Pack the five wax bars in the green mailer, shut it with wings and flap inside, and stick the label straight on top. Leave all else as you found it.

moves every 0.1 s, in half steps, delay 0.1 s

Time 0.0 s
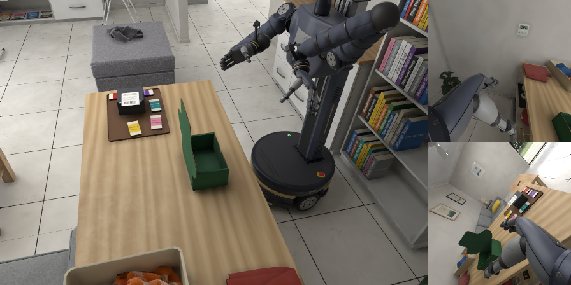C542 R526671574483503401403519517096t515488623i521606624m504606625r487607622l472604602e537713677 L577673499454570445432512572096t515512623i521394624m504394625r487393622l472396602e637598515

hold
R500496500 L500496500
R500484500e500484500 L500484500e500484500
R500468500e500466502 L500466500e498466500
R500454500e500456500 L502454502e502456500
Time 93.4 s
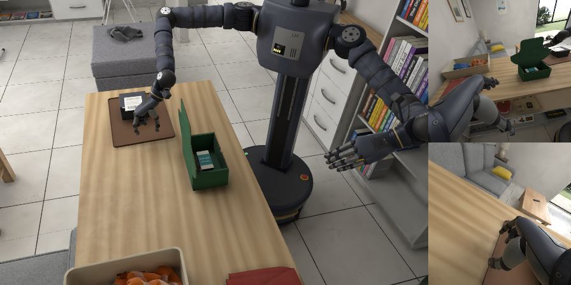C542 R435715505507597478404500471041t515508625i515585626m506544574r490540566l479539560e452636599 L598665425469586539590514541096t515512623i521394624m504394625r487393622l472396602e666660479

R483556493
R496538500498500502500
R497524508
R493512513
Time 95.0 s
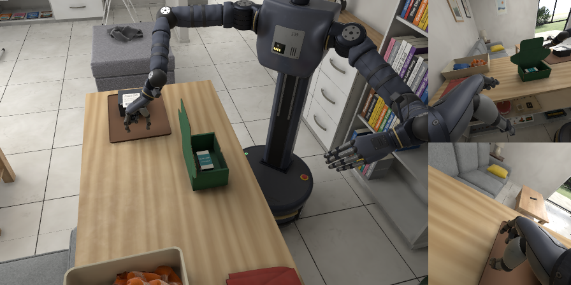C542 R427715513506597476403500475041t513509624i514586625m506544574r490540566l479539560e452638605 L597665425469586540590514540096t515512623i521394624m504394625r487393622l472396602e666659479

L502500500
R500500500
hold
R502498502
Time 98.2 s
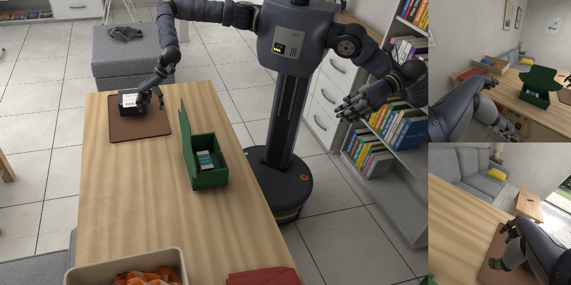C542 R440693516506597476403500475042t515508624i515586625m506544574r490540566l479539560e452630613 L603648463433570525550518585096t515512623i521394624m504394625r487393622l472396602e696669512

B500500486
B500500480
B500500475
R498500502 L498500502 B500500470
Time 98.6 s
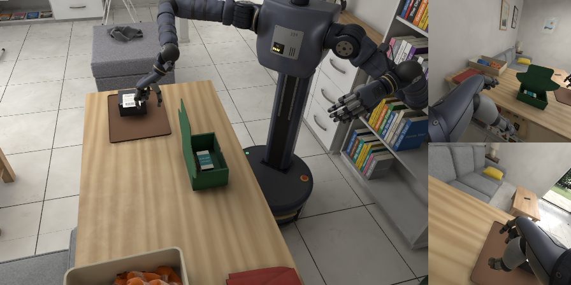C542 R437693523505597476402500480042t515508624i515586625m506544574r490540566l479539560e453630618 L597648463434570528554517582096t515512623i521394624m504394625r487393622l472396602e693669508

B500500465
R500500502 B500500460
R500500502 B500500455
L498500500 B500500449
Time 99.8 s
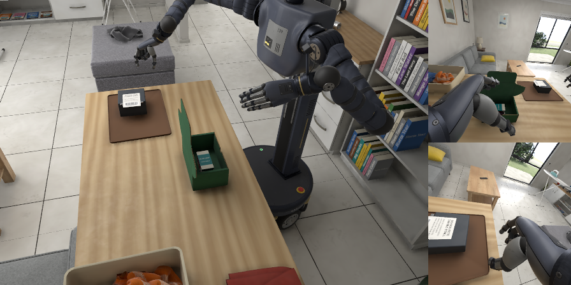C542 R423693607493597477405500530042t515508624i515586625m506544574r490540566l479539560e481630680 L533648476456570557587517546096t515512623i521394624m504394625r487393622l472396602e642669471

B500500420
B500500418
B500500417
B500500416
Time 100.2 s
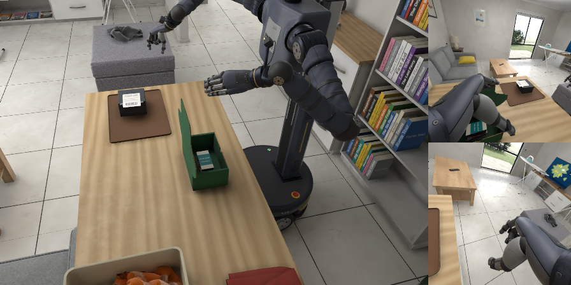C542 R432693648487597479415500552042t515508624i515586625m506544574r490540566l479539560e505630704 L507648494472570566596517523096t515512623i521394624m504394625r487393622l472396602e611669462

B500500415
B500500415
B500500415
L500498500 B500500415
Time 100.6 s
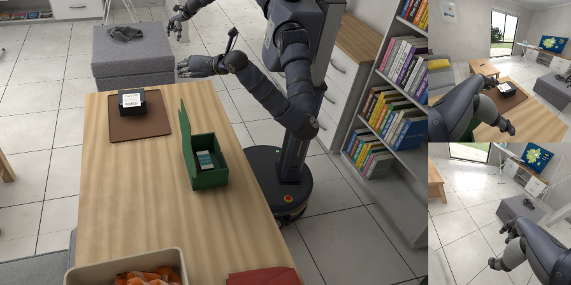C542 R451693687482597483431500572042t515508624i515586625m506544574r490540566l479539560e537630722 L484648519489570571598517497096t515512623i521394624m504394625r487393622l472396602e577669461

B500500416
B500500418
B500500420
B500500422
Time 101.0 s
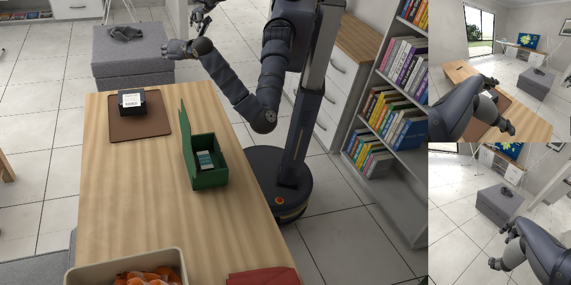C542 R480693719479597488452500588042t515508624i515586625m506544574r490540566l479539560e572630732 L469648549508570571595517473096t515512623i521394624m504394625r487393622l472396602e544669469

B500500425
B500500428
B500500431
B500500434
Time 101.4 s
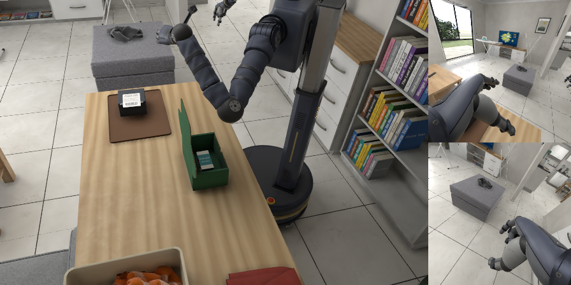C542 R507693739477597493470500595042t515508624i515586625m506544574r490540566l479539560e605630733 L463648574522570568587517454096t515512623i521394624m504394625r487393622l472396602e517669484

B500500438
B500500442
L500500498 B500500447
R498498500 B500500451
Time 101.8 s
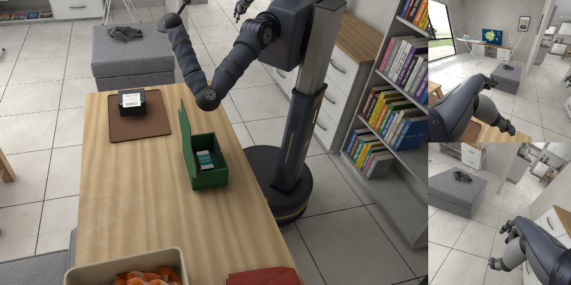C542 R541693754476597498491500600042t515508624i515586625m506544574r490540566l479539560e631630727 L462648602536570562576517437096t515512623i521394624m504394625r487393622l472396602e497669500

L500500498 B500500456
B500500461
R500500498 B500500466
R498500498 L500500498 B500500471
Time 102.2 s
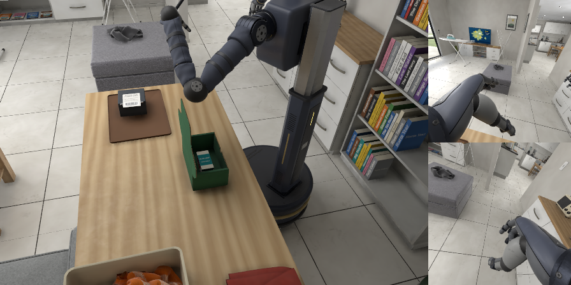C542 R562693759476597501504500600042t515508624i515586625m506544574r490540566l479539560e649630721 L464648618543570557567517428096t515512623i521394624m504394625r487393622l472396602e486669514

B500500477
B500500483
R498500500 L498500498 B500500488
B500500494
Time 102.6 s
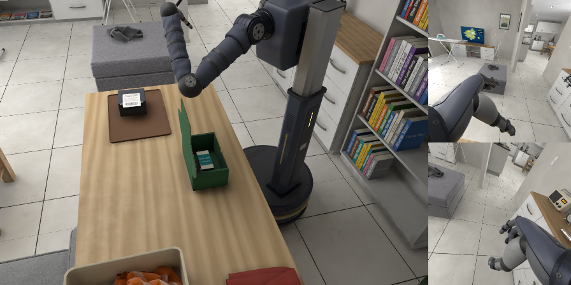C542 R573693760476597503511500599042t515508624i515586625m506544574r490540566l479539560e659630716 L467648626547570554562517423096t515512623i521394624m504394625r487393622l472396602e480669522

B497500498
B490500500
B480500501
B469500501
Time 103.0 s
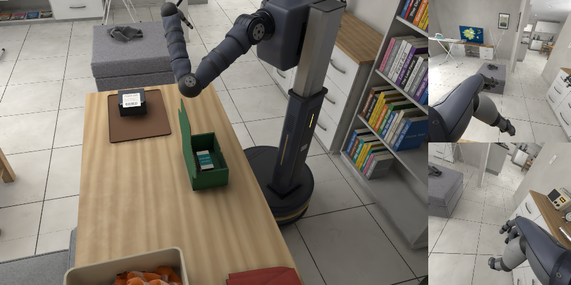C542 R575693759476597502511500599042t515508624i515586625m506544574r490540566l479539560e661630714 L468648625548570553561517423096t515512623i521394624m504394625r487393622l472396602e480669522

B459500500
B451500500
B445500500
B440500500
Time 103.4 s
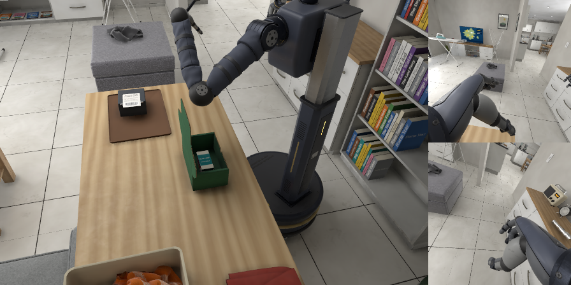C542 R587693743476597503511500599042t515508624i515586625m506544574r490540566l479539560e671630701 L480648610547570553561517423096t515512623i521394624m504394625r487393622l472396602e491669508

B436500500
B434500500
B434500500
B436500500
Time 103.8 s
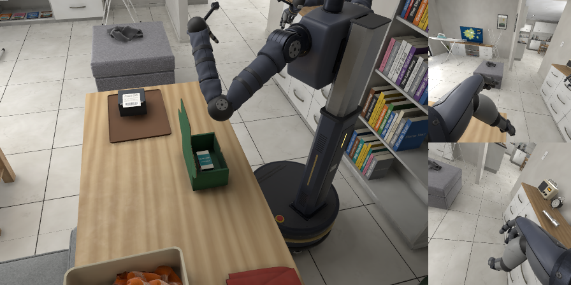C542 R605693721476597503511500599042t515508624i515586625m506544574r490540566l479539560e689630679 L498648588547570554561518423096t515512623i521394624m504394625r487393622l472396602e508669487

B439499500
B445499500
B452500499
B461500498
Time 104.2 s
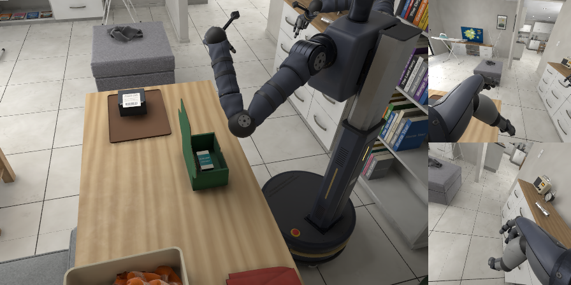C542 R620692701476597503511500599042t515508624i515586625m506544574r490540566l479539560e705630659 L514648567547570554562518423096t515512623i521394624m504394625r487393622l472396602e526669465

B470500500
B481500500
B491500500
B498500504
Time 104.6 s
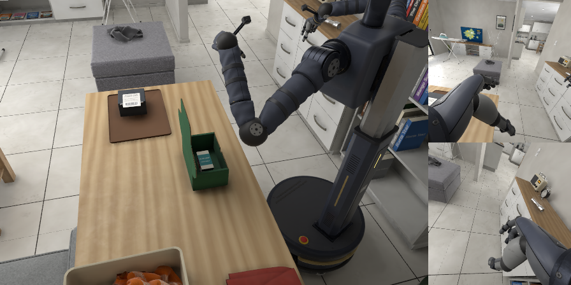C542 R628692692475597503511500599042t515508624i515586625m506544574r490540566l479539560e714630648 L521647558547570554561518423096t515512623i521394624m504394625r487393622l472396602e534669455

B501500511
B501500521
R498498498 B500500530
L500500494 B500500538
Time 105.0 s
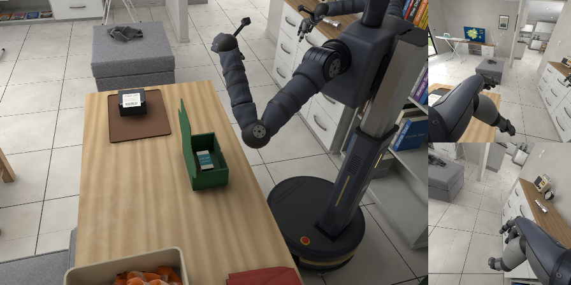C542 R623693692476597502508500600042t515508624i515586625m506544574r490540566l479539560e711630649 L520648555546570555564517425096t515512623i521394624m504394625r487393622l472396602e536669452

R498498498 L500500496 B500500545
B500500551
B500500558
R498500500500498500500 L500500498 B500500564
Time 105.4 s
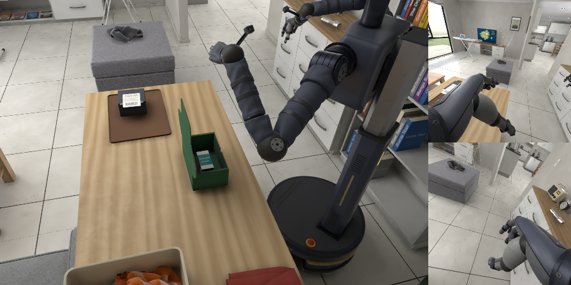C542 R597693686476597498493500600042t515508624i515586625m506544574r490540566l479539560e693630657 L517648535537570561574517436096t515512623i521394624m504394625r487393622l472396602e547670438

B500500569
B500500573
L500498498500498500500 B500500577
B500500579
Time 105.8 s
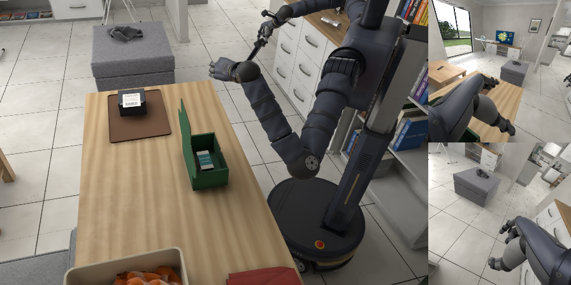C542 R563693672477597493471500596042t515508624i515586625m506544574r490540566l479539560e664630664 L518648507523570568587517453096t515512623i521394624m504394625r487393622l472396602e567670419

B500500580
B500500581
B500500581
B500500580
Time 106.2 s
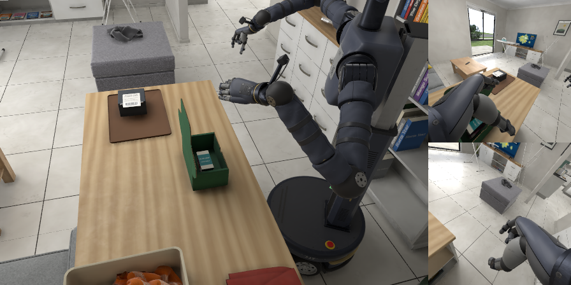C542 R529693647479597487448500586042t515508624i515586625m506544574r490540566l479539560e630630664 L526648476505570571596517476096t515512623i521394624m504394625r487393622l472396602e595670403

B500500577
B500500574
B500500569
L500500502 B500500564
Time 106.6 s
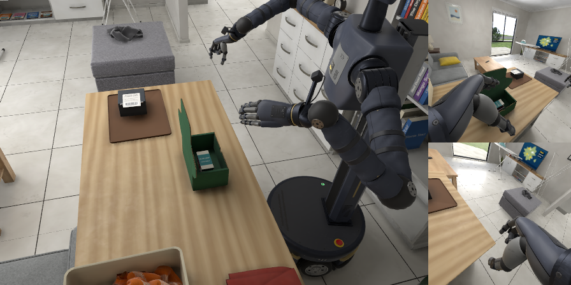C542 R504693616483597483430500571042t515508624i515586625m506544574r490540566l479539560e597630656 L540648449488570570598517499096t515512623i521394624m504394625r487393622l472396602e625670394

B500500558
B500500552
R502500502 B500500545
B500500537
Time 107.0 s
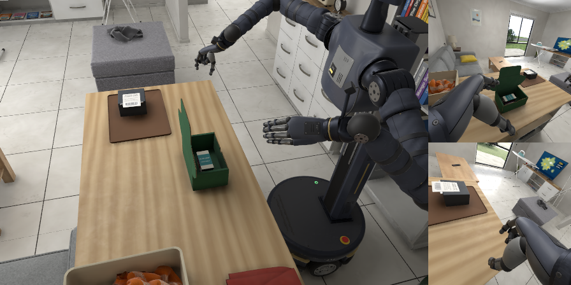C542 R490693591486597480419500558042t515508624i515586625m506544574r490540566l479539560e574630645 L555648432476570567597517516096t515512623i521394624m504394625r487393622l472396602e649670393

L500500502 B500500528
B500500520
R500500502 L498500502 B500500511
R502500504500502500500 L498500502500502500500
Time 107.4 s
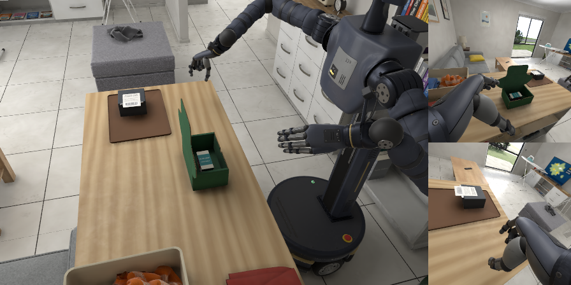C542 R486693578488597479414500551042t515508624i515586625m506544574r490540566l479539560e563630638 L562648425471570565596518524096t515512623i521394624m504394625r487393622l472396602e661670394

hold
hold
hold
hold
hold
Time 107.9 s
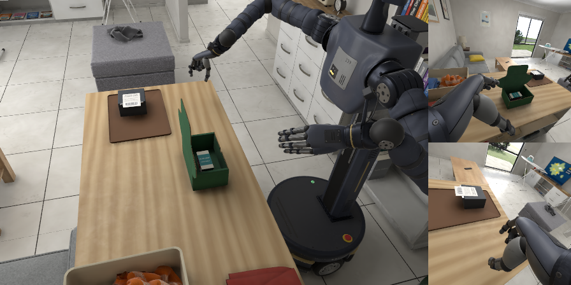C542 R486693578487597479415500552042t515508624i515586625m506544574r490540566l479539560e563630638 L562648425471570566596518523096t515512623i521394624m504394625r487393622l472396602e662670394

Li499500500m500513500r500505501
Li497500500m500539491r500528499l501515506
Li495500500m501556468r501560477l505546502
Li495500500m502544454r502557452l507562477
Lm502520462r505530449l506545454
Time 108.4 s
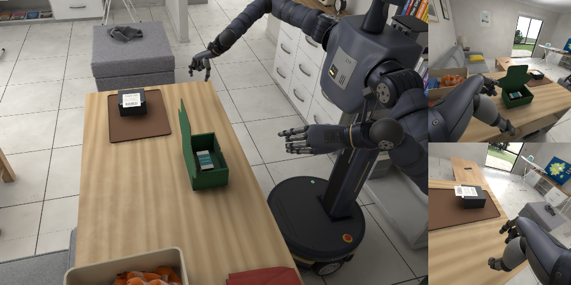C542 R486693579487597479415500552042t515508624i515586625m506544574r490540566l479539560e563630638 L562648425471570566596518523081t515512623i518395624m504436613r485430618l473417609e662670393

Ll504516459
Lm500501494r500500490l501500482
Ll501500496
R497498490498496500500t500508500i500492500 L488506499t500494502i500512502m500500499r500500499l500499497
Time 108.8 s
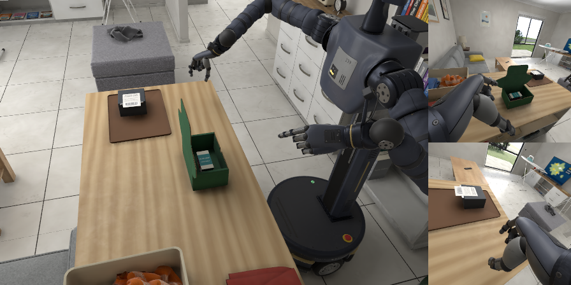C542 R486693579487597479415500552042t515508624i515586625m506544574r490540566l479539560e563630638 L562648425471570566596517523072t515512623i515395624m506456575r490460567l479462562e662670393

R489494463490488501500t500513500i500487500 L456520500500500498500t500488502i500518502
R483490442486480503500i500487500 L430532500502500494500t500489501i500515501
R479490438486478503500t500509500i500495500 L424534500502500494500t500489500i500511500
R481490440484478503500t500501500i500496500 L428532498500500496500t500491500i500511500
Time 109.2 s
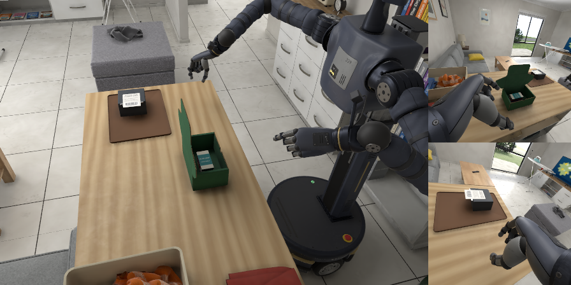C542 R484691571488595472411502545025t515519624i515574625m506544574r490540566l479539560e561630636 L554652426473570566596515523053t515502625i515411626m506456574r490460566l478461560e659663390

R483488440484478503500t500501500 L432532498500498496500t500490500i500511500e451480486
R483488438484478503500t500499500i500499500 L430532498t500490500i500511500e430530502
R479490436484478503500t501505499i501496499m500500499l500500499 L424532500502498496500t500491500i500506500
R476490430482474504500t500503500i500499500m499500500l500499500e476498474 L416538499502498494500t500491500i500506500
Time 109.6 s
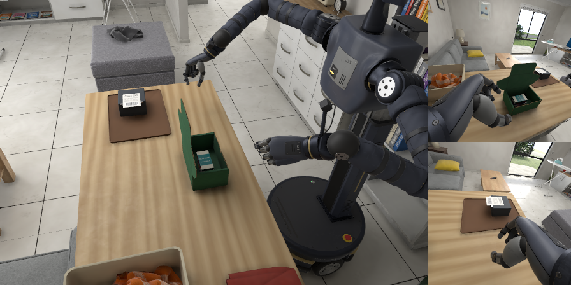C542 R480689557493591460404505528021t515522624i515571625m507544574r490540566l479539560e557630632 L539659425475571566597512523034t515490625i515425626m506456574r490460566l478461559e647659387

R475488420480472504500t501506499i501494499m500500499r500500499l500500499 L406544500502498494500t500491500
R475484416478470504500t500498501i499502501m500500501r500499500l500499500 L402546502500500494500t500500499i500504499
R473486413478470504500t500502500i500498500m500500501r499500500l501500500 L400546502500500494500t501489498i502514497m500500498r500500498l501500499
R473486413478470504500t500498501i499502501r500500501l500500501 L400546502500498494500t500496500i499500500m500500501r500500499l501500500
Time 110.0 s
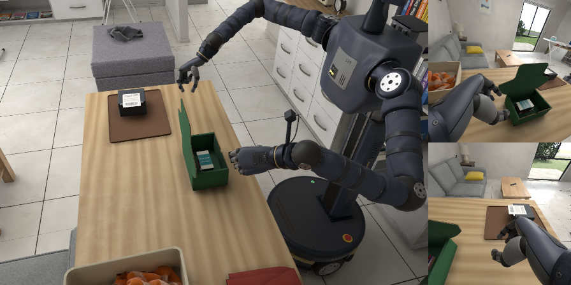C542 R475686539501584446400505507015t515526624i516567625m506543574r490540565l479539559e550631625 L519668425479571568597507523022t515480625i515431625m506456574r490460566l478461559e626668392

R473486413478470504500 L400546500500498494500t500490499i500506499m500500499r500500499l500500499
R474486422478472504500 L406542500500498494500t499501500i499493501m500500501r500500501l500500501
R476488430480474502500 L416538501500498496500
R486494455488484501500 L444526501500498498500
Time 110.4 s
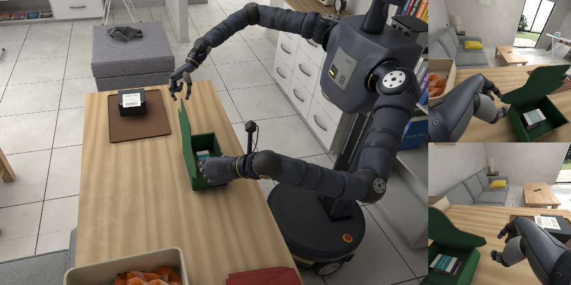C542 R470683520512574434401502484018t515524624i515570626m506543574r490540566l479539560e543636614 L497678424483571569597501523011t515473624i515436625m506456573r490460565l479461559e605671401

R497498482496494502500 L478510502
R502496498 L498500500
hold
Rt500502500i500497500 L500500500500500500500t500499500i500501500
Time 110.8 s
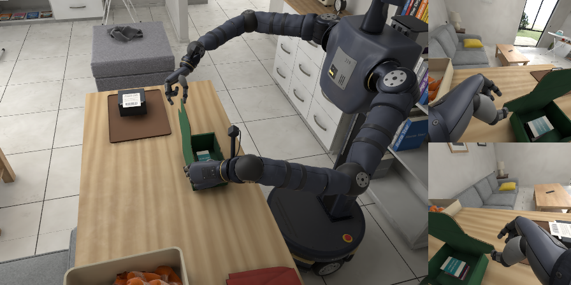C542 R468682514517571431403500476018t515524624i515570626m506543574r490540566l479539560e541640609 L490682425483571569597500524017t515476624i515431625m506456574r490460566l479461560e599670406

R500508494t500506500i500494500 L498506506t500496500i500504500
R501516482i500493500 L497514514
R506526470500498500500t500505500i501493500e494504481 L496524522i500505500
R509532465t500504500i501493500 L496534530t500497500i500505500
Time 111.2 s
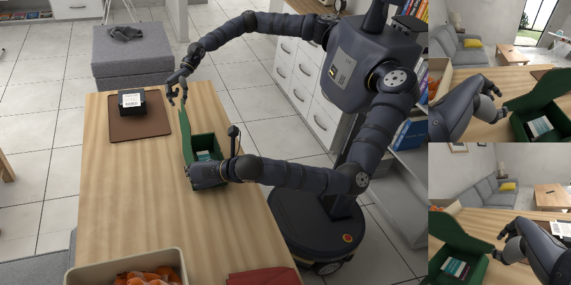C542 R468683513517571431403500476012t515528625i515566626m506543574r490540566l479539560e540641608 L490683425483571569597500524014t515474624i515433625m506456574r490460566l479461560e598671406

R507530466t500504500i501493500 L496534530500498500500i500505500
R504528472t500505500i501493500 L496524522t500497500i500505500
R503516484t500505500i501493500 L499514514t500497500i501505500
Rt500505500i501494499 Lt500497500i501505500
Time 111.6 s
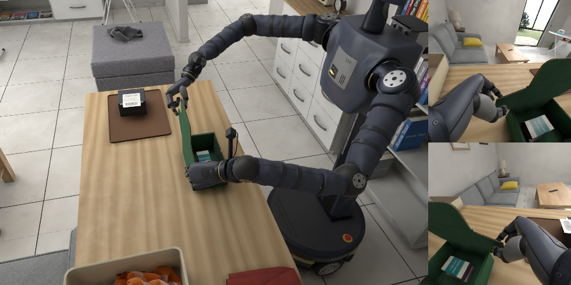C542 R470690505517571431403500475001t515534625i516556626m506543574r490540566l479539560e539643603 L489690432483571568597500525007t515470624i515439625m506456574r490460566l479461560e599674408

Rt500505500i500496499 Lt500497500i501505500
Rt500502499i500497499 Lt500497500i500505500
Rt501513495i502487495m500500498r500500498l500500498 Lt500497501i501505500
Rt502523490i504477489m500500497r500500497l501500497 Lt500497501i500502500
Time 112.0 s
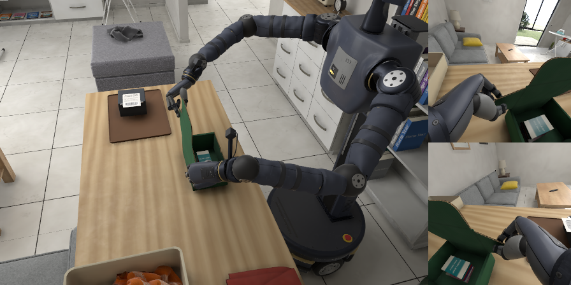C542 R470690504517571432403500475000t515537625i517552626m506543575r490540566l479539560e538643602 L489690432482571568597500525001t515467624i516444626m506456574r490460566l479461560e599675409

R500498500500504500500t503529486i505473486m500500497r500500497 L502500500500496500500t500496500i500500499
R502498500500512500500m500500497r500500497l501501497 L504500500500488500500t500494500
R506500502500520500500t504529487i505473485m500500497r500500497 L506500502500484500500t500496499i501504499
R510500501500522500500i505472485m500500497r500500497l500500498 L506498502500480500500t501486495i502515495m500500498r500500498l500500498
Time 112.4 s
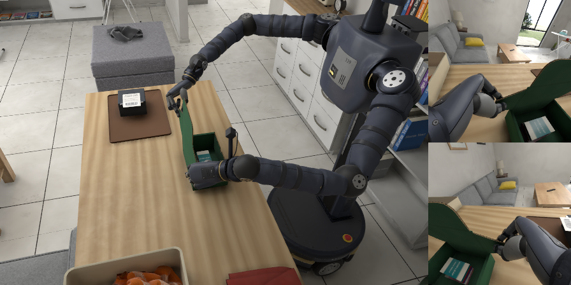C542 R470691504516571431402500478000t515538624i517550625m506544571r490540563l479539557e538640602 L489690432481571568596500527000t515464625i517448626m506456574r490460566l479461560e600675408

R510500501500524500500m500500497r500500497l500500498 L506498502500478500500t502477490i504524489m500500497r500500497
R508500501500528500500 L506500502500474500500t504472486i506528485m500500497r500500497l501500497
R508500501500532500500m500500497r500501497l500501498 L508500505500472500500t504473487i506528485m500500497r500500497
R512500501498534500500 L510498505500470500500i506529485m500500497r500500497l501499498
